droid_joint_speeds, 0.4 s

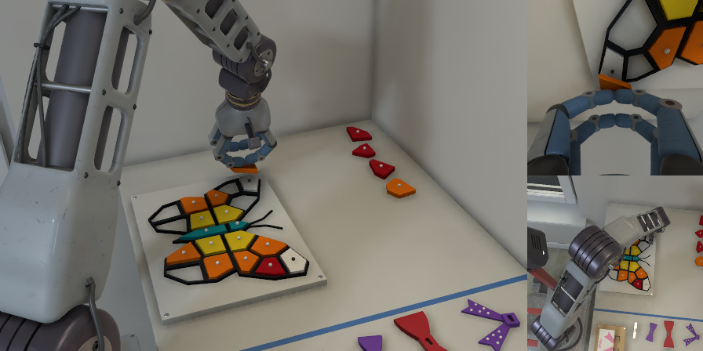R joints -51 31 102 23 32 -146, 663 518 856, 1 34 -94, -100 2 -1, 0, tips 18 -9 130, 18 7 131, -18 6 130, -18 -6 130. Torso joints 298. Base. Camera 411 -519 1468, 23 82 -52, 95 -30 -5

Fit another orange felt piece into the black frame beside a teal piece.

[-0.23, -0.44, 0.78, 0.09, -0.44, 0.29, 1.00, 0.000, 0.000, 0.000, 0.000, 0.000, 0.000, 0.000, 0.000, 0.000, 0.000, 0.000, 0.000, 0.000, 0.000, 0.000, 0.000]
